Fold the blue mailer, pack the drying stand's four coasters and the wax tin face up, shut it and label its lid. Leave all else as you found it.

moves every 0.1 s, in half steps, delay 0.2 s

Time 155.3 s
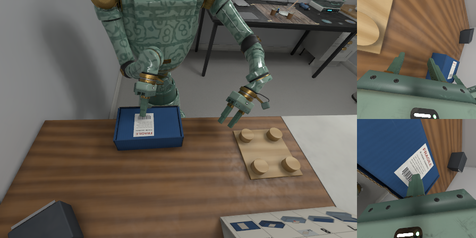C552 R471623352486577437483436425000e442625430 L554626348454574451420441485060e593588446

R499486501
R499476501
hold
R500492500
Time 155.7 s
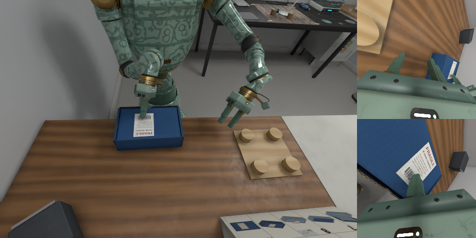C552 R471625352486577437483436425000e441625430 L554626348454574451420441485060e593588446

hold
hold
R471466496499500501520
R440432489499500501540
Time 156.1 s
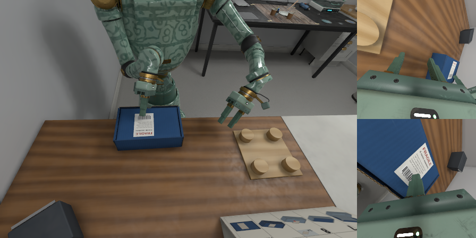C552 R470622351486577437483436425000e443625430 L554626348454574451420441485060e593588446

R406424482500500500540
R383436475500500500531
R370454474e481494459
R378468477
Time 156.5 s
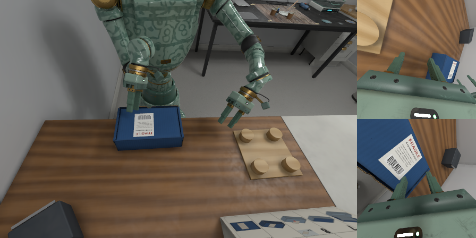C552 R459612349486577437483436425050e446623427 L554626348454574451420441485060e593588446

R421482486
R470492494
hold
hold
